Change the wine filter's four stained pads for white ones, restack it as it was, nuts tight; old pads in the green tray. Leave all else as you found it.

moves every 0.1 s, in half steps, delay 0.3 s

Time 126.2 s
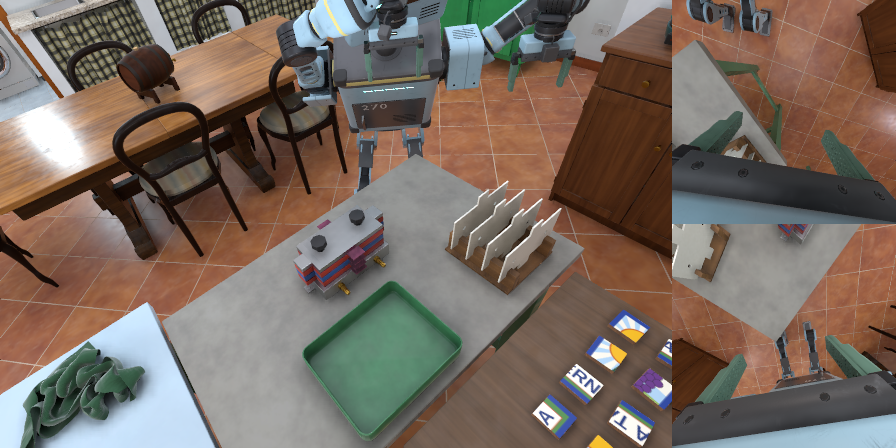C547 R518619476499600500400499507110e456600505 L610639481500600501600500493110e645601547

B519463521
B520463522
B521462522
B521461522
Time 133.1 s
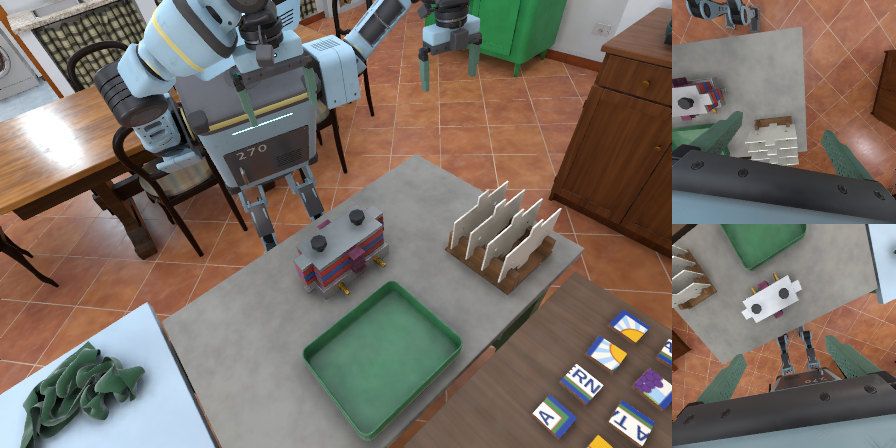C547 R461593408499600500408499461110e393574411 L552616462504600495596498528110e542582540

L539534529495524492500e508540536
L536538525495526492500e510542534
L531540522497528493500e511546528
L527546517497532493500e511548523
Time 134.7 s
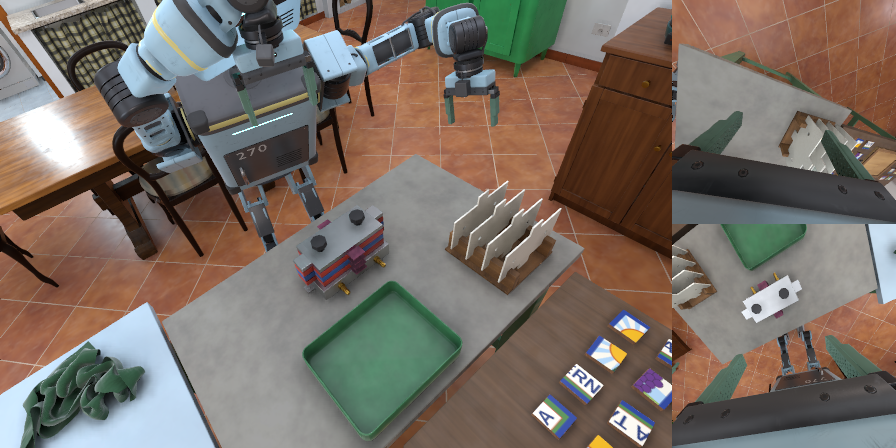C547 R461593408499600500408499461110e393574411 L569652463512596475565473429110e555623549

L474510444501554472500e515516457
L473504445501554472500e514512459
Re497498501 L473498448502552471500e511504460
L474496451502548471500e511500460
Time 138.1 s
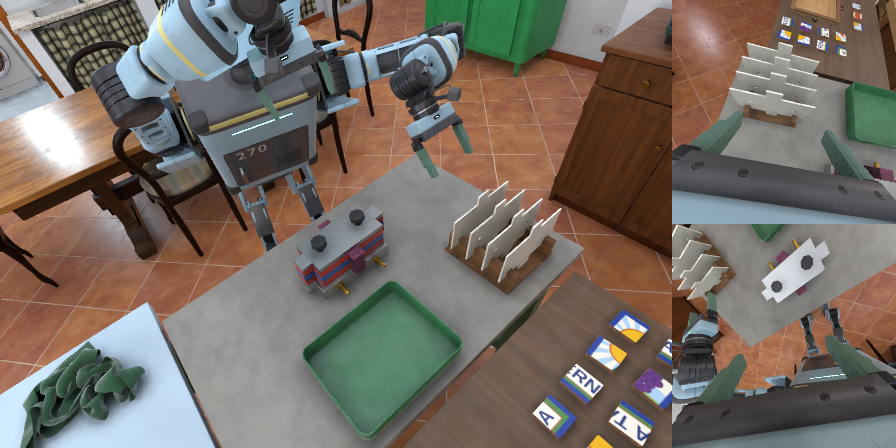C547 R472596421517596522405522479110e391574410 L549649424540577449421500438110e562619519

R536484560546532493500e490502494
R538476561553534495500e490502494
R539470559556536497500e488502493
R537464551560540502500e488502493
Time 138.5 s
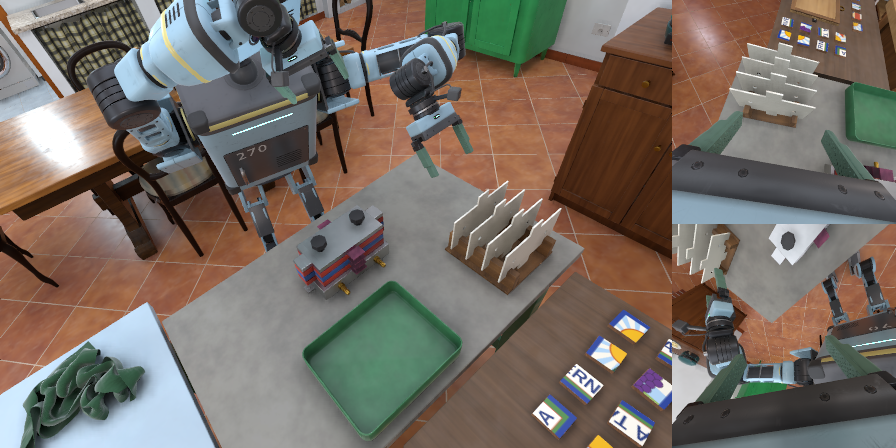C547 R479594434531584544405532507110e389574409 L549649424540576449421500438110e562619519

R538460542567542506500e486504492
R539458531571544511500e486504492
R541456521575544516500e488502493
R541458506577546520500e486504492
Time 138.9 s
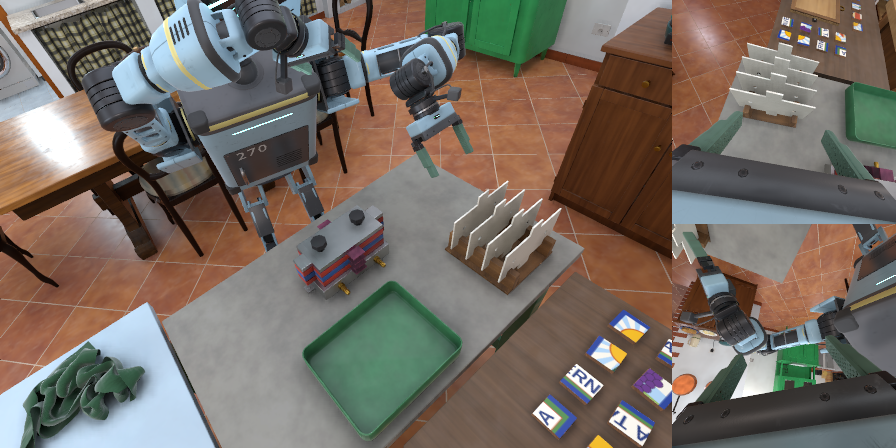C547 R488587446547560564413519546110e387575407 L549649424540577449421500438110e562620519

R543462491581548524500e485504491
R542472477585550529500e486504492
R542486462588550533500e485504493
R540510450589552539500e488504493
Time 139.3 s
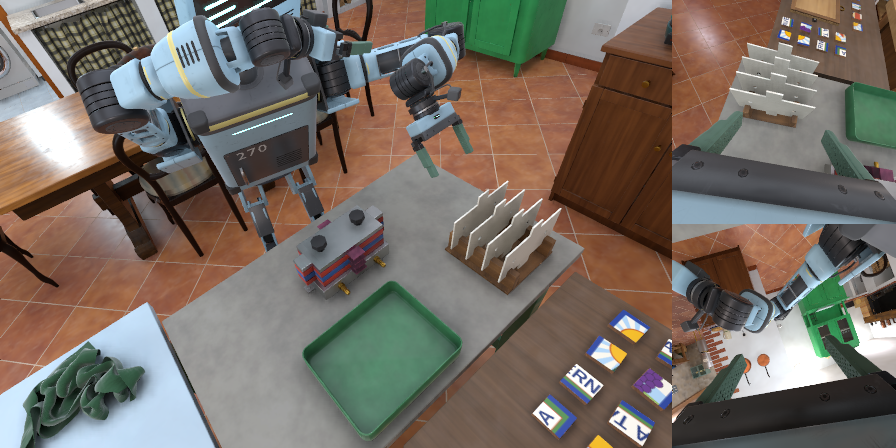C547 R497578450565529570435473571110e384575406 L549649424540577449421500438110e562619519

R539538444592554545500e491502495
R533572438594554549500e495502497
R526604436596558554500e498502499
R509630435593562560500
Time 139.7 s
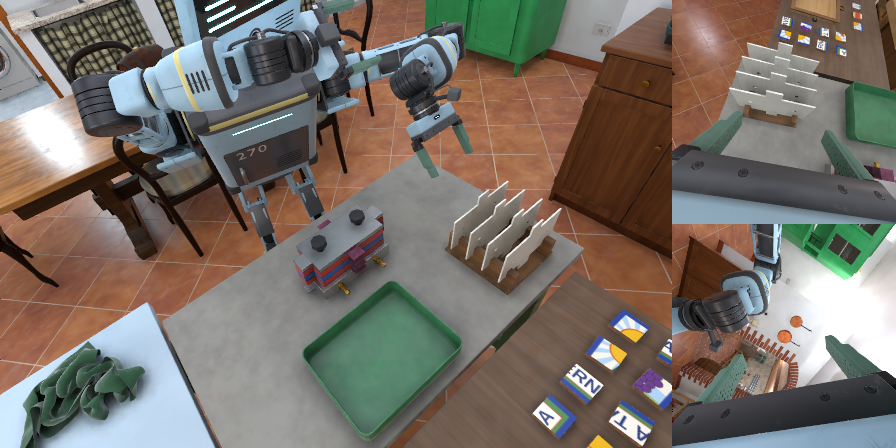C547 R506577441585509552478417551110e382575404 L549649424540576449421500438110e562619520

R491648435588566559500
R473654434585572557500e504502498
R458644434581576552500e504500500
R448622435573580545500e505500503
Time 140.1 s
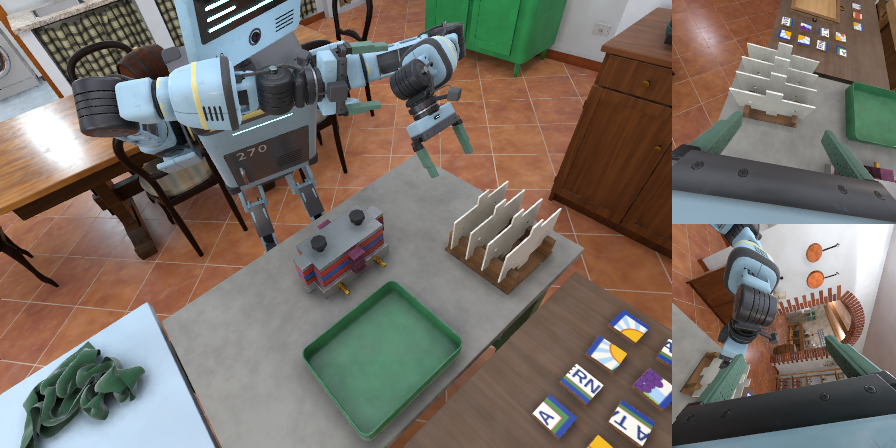C547 R510602427595524520527406481110e382576404 L549649424540577449421500438110e562619519

R445598438566580538500e504502500
R446572443561580531500e506504499
R446552450557580526500e505506496
R448538459553578521500e504510493
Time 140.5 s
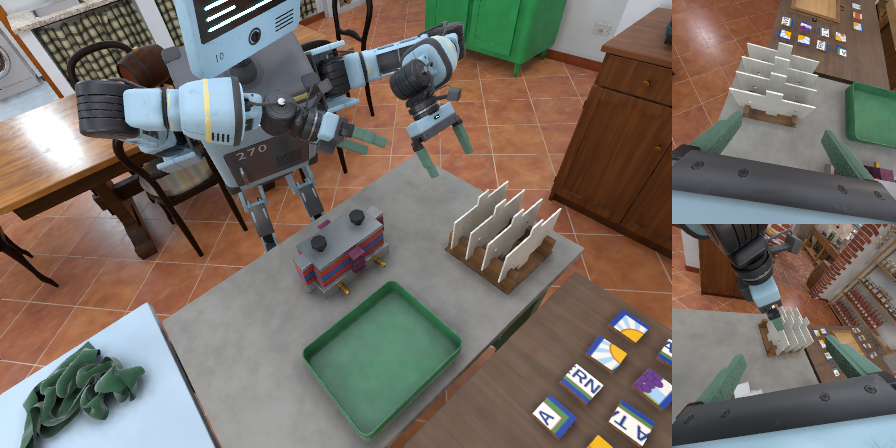C547 R500631413582556490525448418110e383577403 L549649424540577449421500438110e562619519

R451528470548574521500e504510493
R449522480544570520500e506510494
R449518492541566518500e503508495
R449516499538560519500e501508494
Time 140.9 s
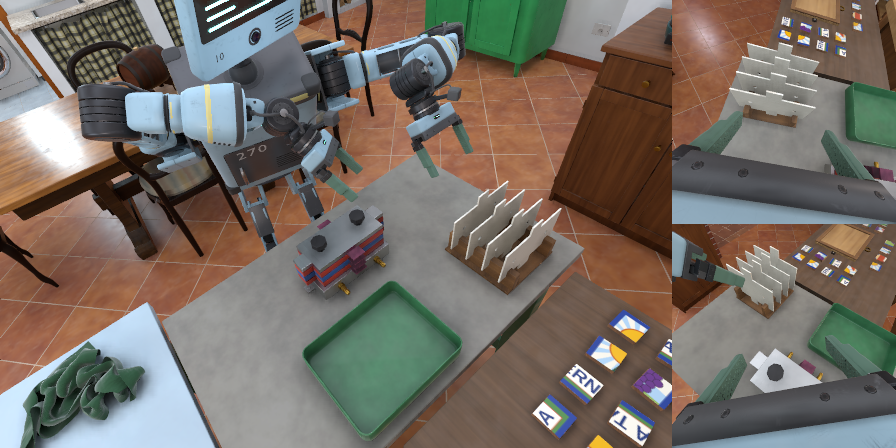C547 R489642402558577475475488404110e383579402 L549649424540576449421500438110e562619519

R450512505534554521500e504510493
R452508510530550521500e503508495
R456506515528544520500e503508495
R461502518524538517500e503508495
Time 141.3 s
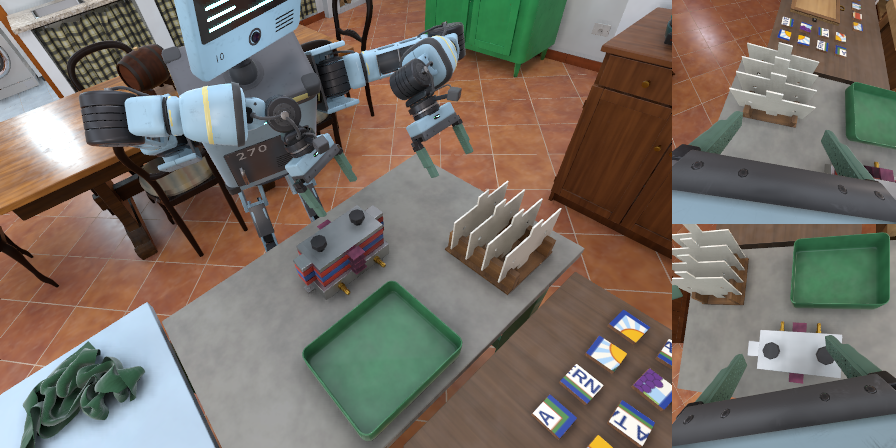C547 R477646401534592478433507426110e384581400 L549649424540576449421500438110e562619519

R464500516520534517500e502506497
R467498515517530518500e504506498
R474496515515524514500e504504498
R480496513512518512500e502504497
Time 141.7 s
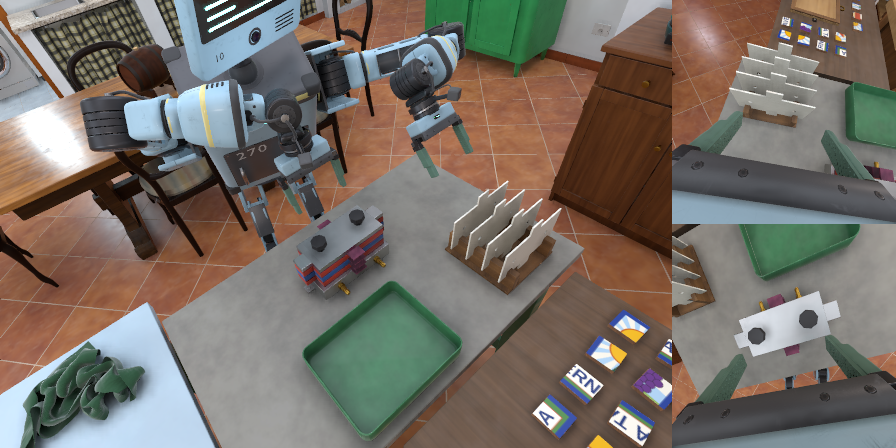C547 R468647404514598489412508453110e384583399 L549649424540577449421500438110e562619519

R485496509508514510500
R489500507506510506500
R492500505504506505500
hold
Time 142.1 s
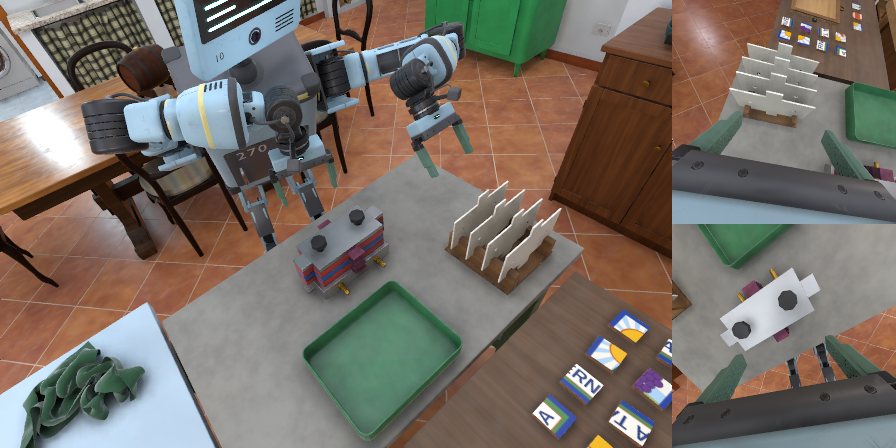C547 R463646407503600498405502470110e384583399 L549649424540576449421500438110e562619520

hold
R507502500500508500500
R514502499500520500500
R527506498500538500500
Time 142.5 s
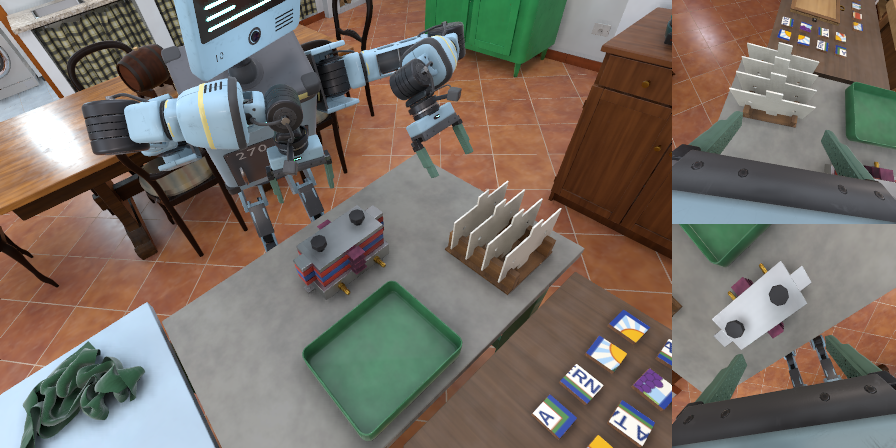C547 R461646408500600500403500474110e385583399 L549649424540577449421500438110e562619519

R540508496500556500500
R550510498500568500500e544510513
R555510499498574499500e550514514
R556510497498578499500e553510521
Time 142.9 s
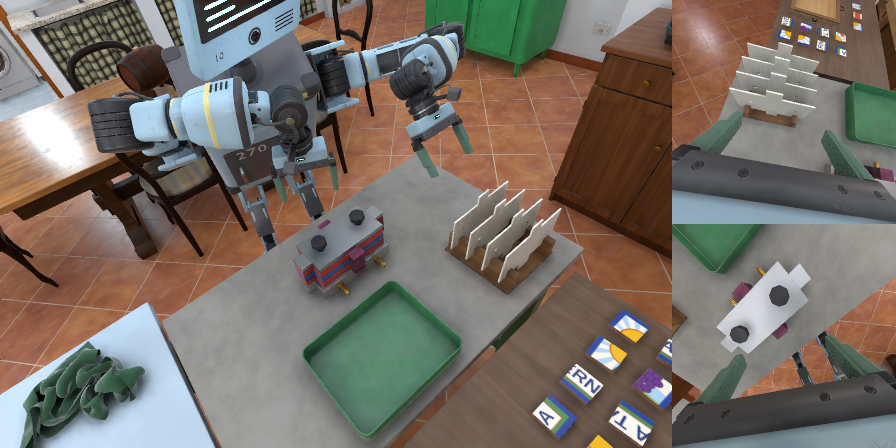C547 R466646407500600500400500495110e390583401 L549649424540577449421500438110e562619519

R556510497501578498500e551504527
R550510498501572498500
R543508498500562500500
R532506498500546500500
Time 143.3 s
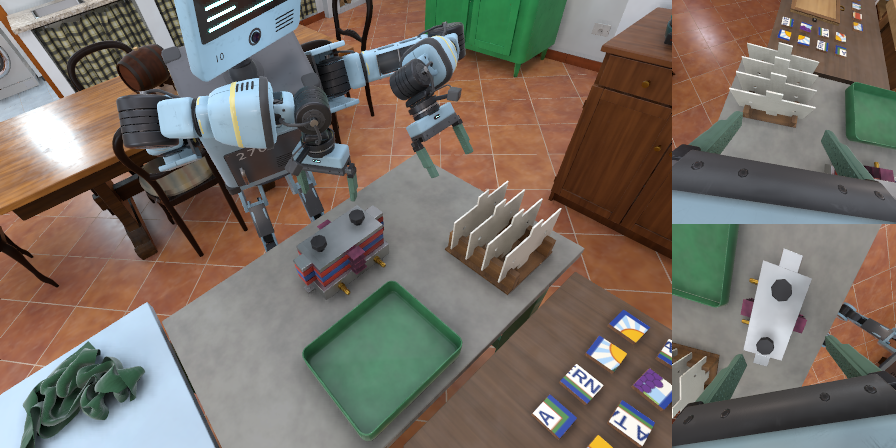C547 R477649407500600500413500550110e402586406 L549649424540576449421500438110e562619519

R520504498498528499500
R508502498498512499500
hold
R500500500
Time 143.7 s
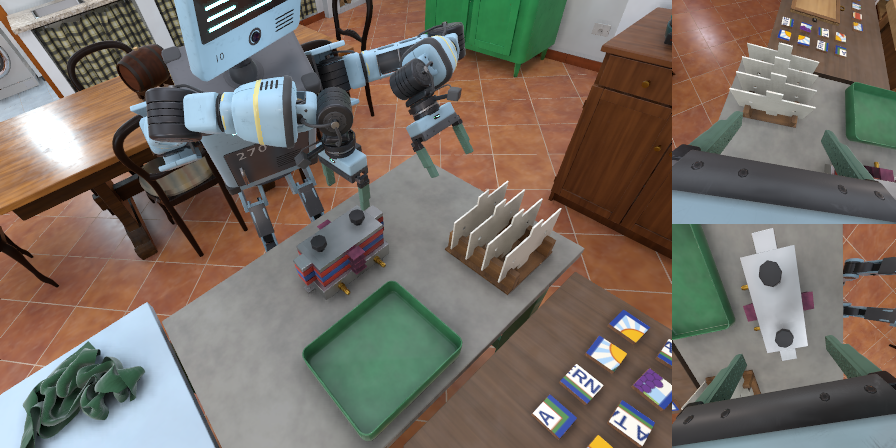C547 R486650407500600500441500581110e409587410 L549649424540577449421500438110e562619519

hold
R500502500500500500460
R502510501500500500460
R501522503500500500460
R501542506500500500465e506522487
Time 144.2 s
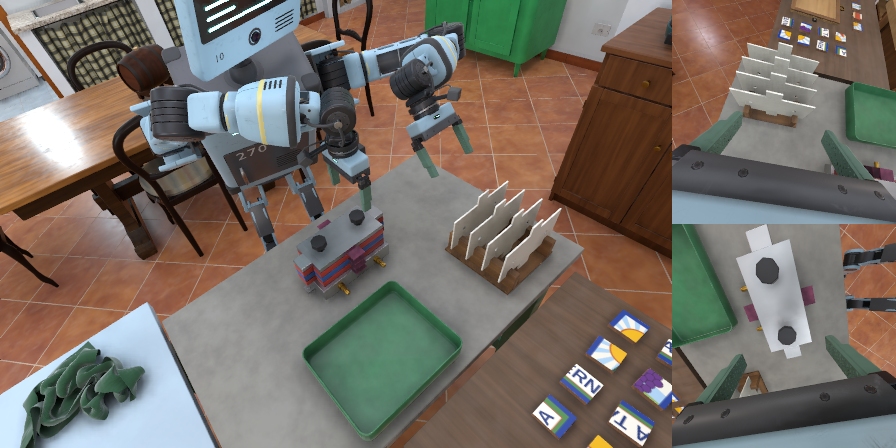C547 R487650407500600500443500582109e409587410 L549649424540577449421500438110e562619519

R506558506e506544475
R506560506e507550474
R504558505e504544479
R503552502e505538484
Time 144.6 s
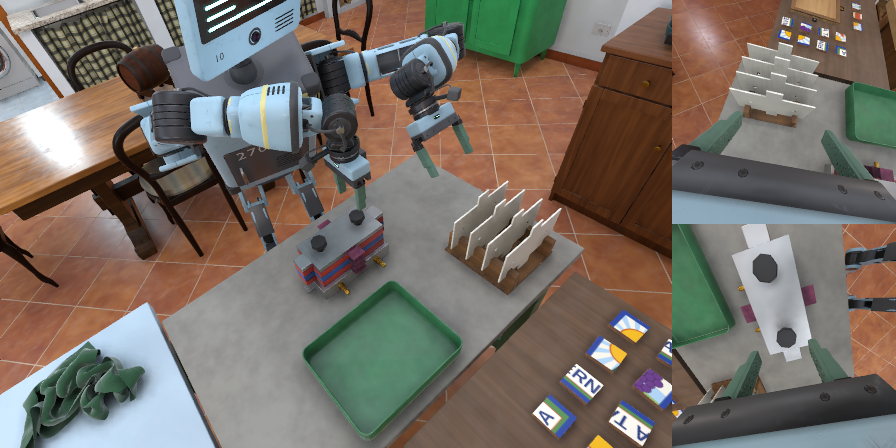C547 R487657408500600500443500582053e410593407 L549649424540576449421500438110e562619519

R502548501e504528490
R500538500e501518494
R500526500e502512497
R500512500e503504499
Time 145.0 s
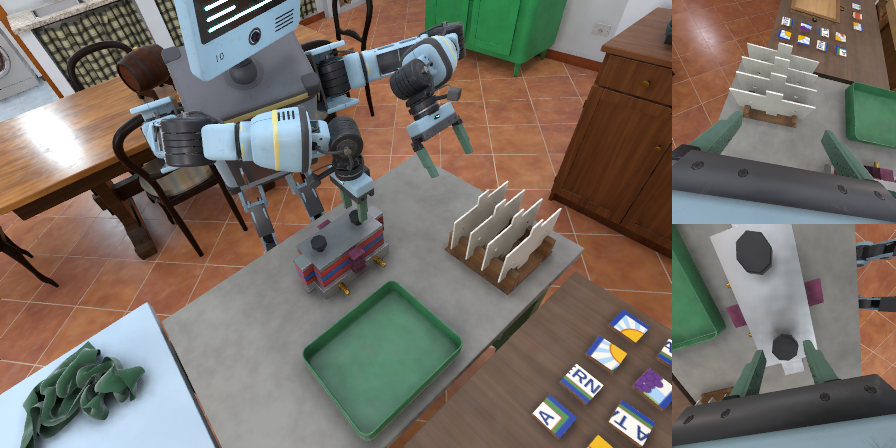C547 R488670408500600500443500582052e412601404 L549649424540577449421500438110e562619519

hold
hold
R500500500502500501476
hold
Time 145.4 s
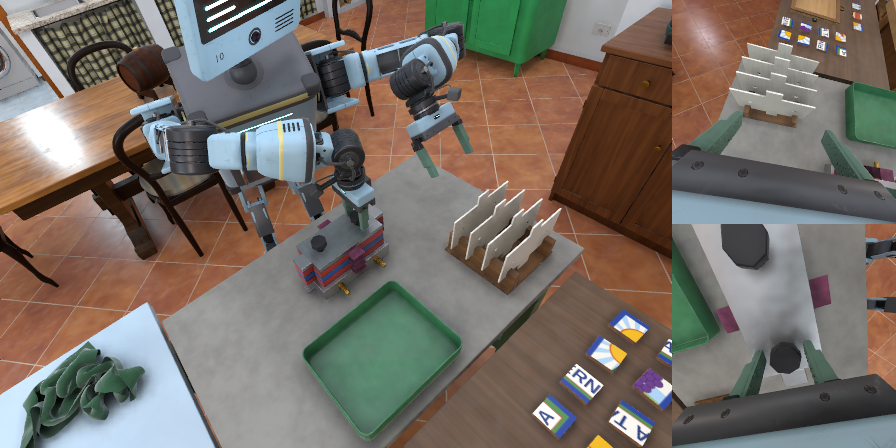C547 R488674409500600500443500582052e412602403 L549649424540576449421500438110e562619520

R500500500
hold
R501500498498498499500
R501500498498482499500
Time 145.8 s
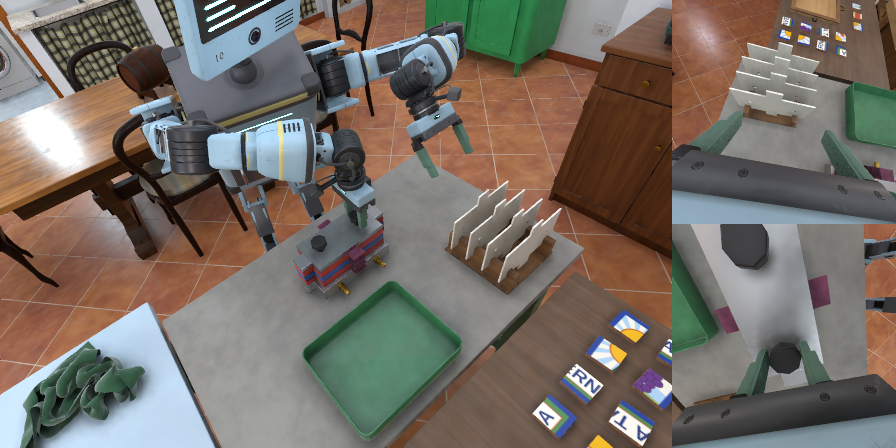C547 R488674409499600501443499582038e412603403 L549649424540577449421500438110e562619520

R501500498498462499500
R501500498499438497500
R501500498499420497500e495510492
R501500498499406497500
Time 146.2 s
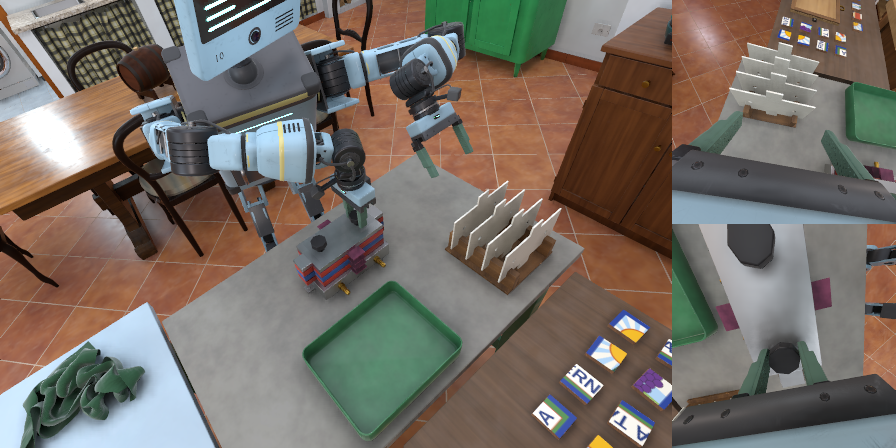C547 R488674409499600501432499574038e412604403 L549649424540577449421500438110e562619520

R500500500498398499500
R498500499499396497500e494512491
R498500499499396497500
R498500499499396497500
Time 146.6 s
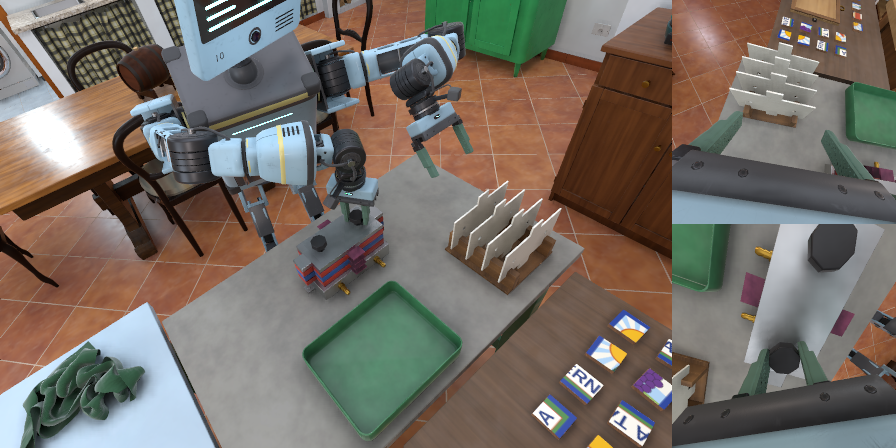C547 R488674409499600500401499514038e412608401 L549649424540577449421500438110e562619520

R498500499499394497500e494514491
R497500498501394498500
R497500498501396498500e494514491
R495500497501396498500
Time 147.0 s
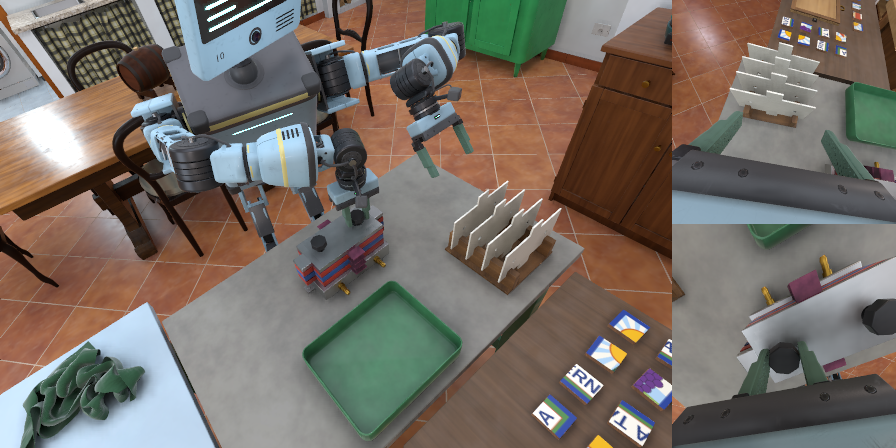C547 R488674409500600500420499440038e412610400 L549649424540577449421500438110e562619520

R495500497500396500500e494510494
R495500497502394501500
R493500496502396501500e496510495
R493500496499396502500e499508497
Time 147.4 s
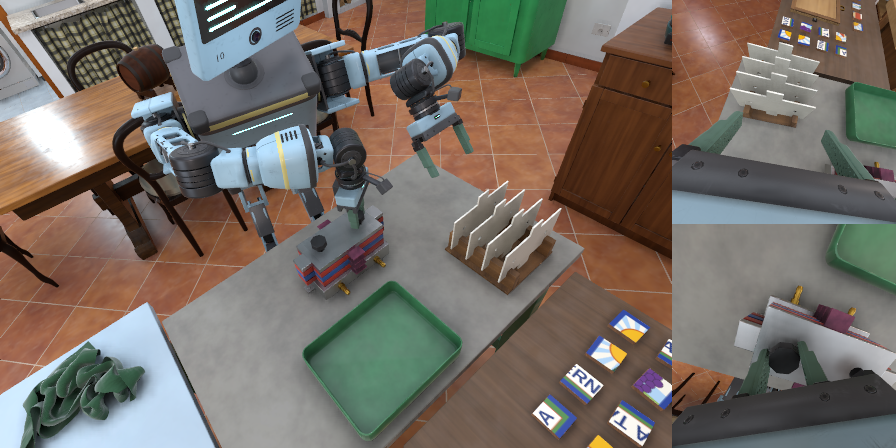C547 R488674409501600500487500401038e411613399 L549649424540577449421500438110e562619520

R494500494499396502500e499510497
R494500494499394502500e499510497
R495500492499394502500e497506498
R495500492497396501500e495506497
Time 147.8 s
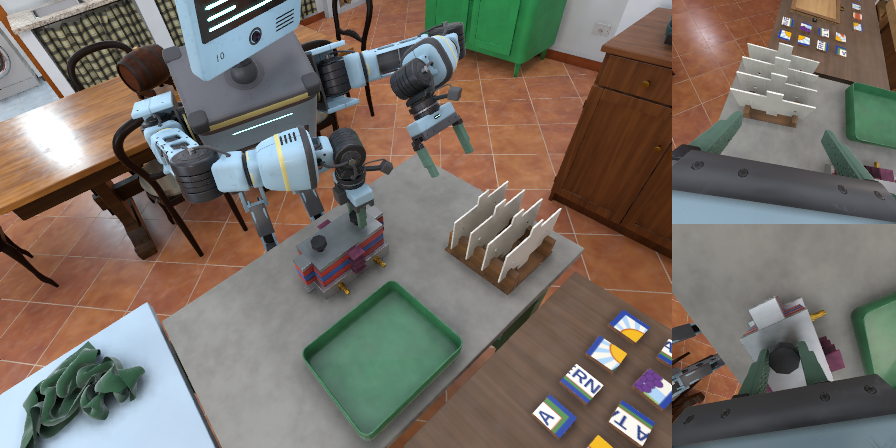C547 R488674409501600500562500421038e411616398 L549649424540577449421500438110e562619520

R495500492497396501500e499510497
R496500491497398501500e497504498
R496500491498396499500e495502497
R498500492498394499500
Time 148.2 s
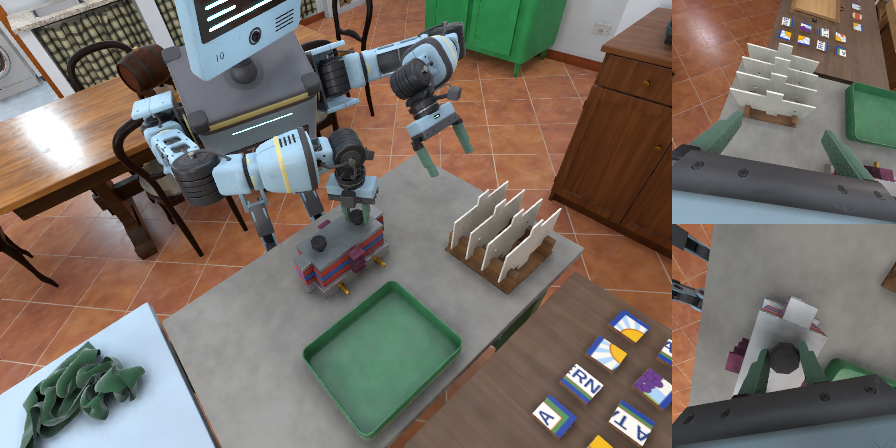C547 R488674410500600501599500489038e411618398 L549649424540576449421500438110e562619519

R498500492498398499500
R499500490497404498500
R501500491497412498500e497500498
R500500493498430499500
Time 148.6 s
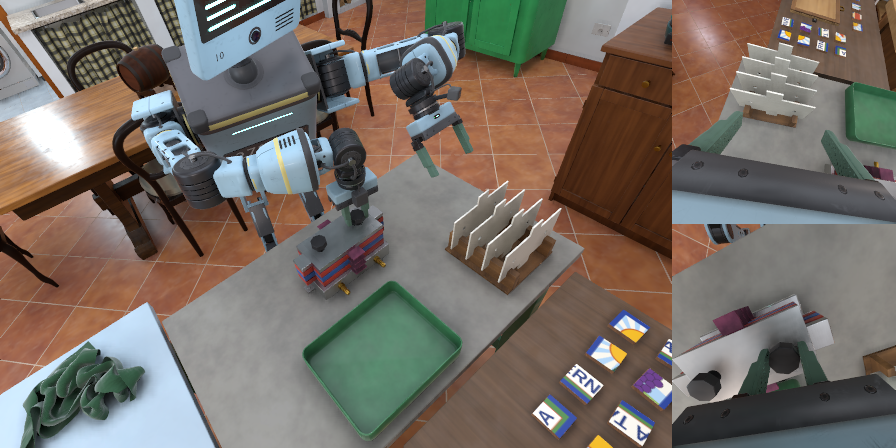C547 R488674410499600501578500563038e411619398 L549649424540576449421500438110e562619519

R500500493498450499500
R500500493498474499500
hold
hold
